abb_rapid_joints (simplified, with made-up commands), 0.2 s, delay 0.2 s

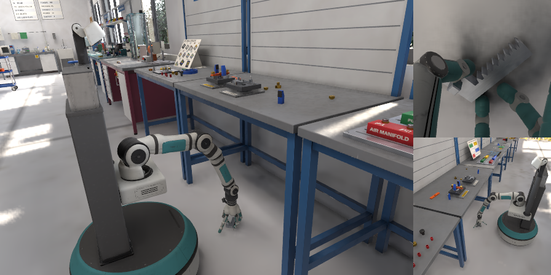R joints -9 90 67 0 22 60, 597 88 16, 0 0 -100, 62 -78 0, 37, tips 0 -26 147, 113 -37 129, 16 21 147, -15 22 146, -113 -37 129. Torso joints 201. Base. Camera -99 -1179 1150, 38 86 -35, 90 -42 -6
MoveAbsJ [-9.3,90.2,67.3,0.5,22.3,60.3], v10, fine, tool0;
g_MoveTo 36.8;
Set_thumb [0.0,-26.4,146.7];
Set_index [112.7,-36.7,129.3];
Set_middle [15.6,21.3,146.6];
Set_ring [-15.4,21.5,146.5];
Set_little [-112.9,-36.8,129.0];
Set_torso [200.7];
Set_base [0.0,0.0,0.0];

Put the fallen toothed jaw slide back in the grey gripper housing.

g_MoveTo 26.2;
Set_thumb [0.0,-19.3,147.6];
Set_index [112.4,-36.1,128.9];
Set_middle [12.2,17.4,146.6];
Set_ring [-12.0,17.5,146.5];
Set_little [-112.8,-36.7,129.1];
